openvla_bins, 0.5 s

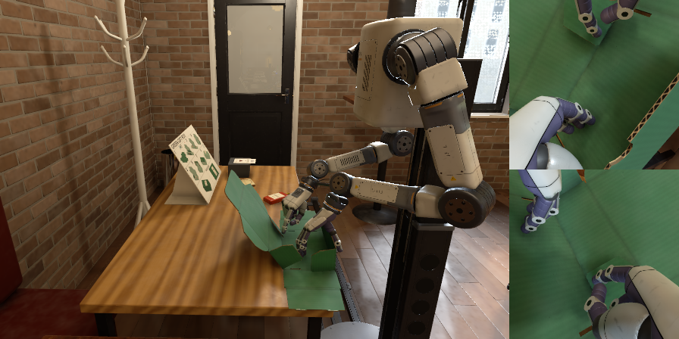R 144 204 1210, -6 96 28, -81 12 -58, 0, tips 32 78 94, 30 111 121, 5 40 64, -10 38 59, -22 37 54. L 208 254 1048, 17 99 3, 95 -16 -27, 96, tips 15 11 123, 21 -101 125, 4 -106 125, -13 -107 122, -28 -104 102. Base. Camera 1413, 0 -95 -33

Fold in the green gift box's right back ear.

143 74 126 124 115 128 0 128 128 128 127 127 128 128 128 128 128 128 128 128 128 128 128 128 128 128 128 128 220 129 128 128 128 128 128 128 128 128 128 128 128 128 128 128 128 128 128
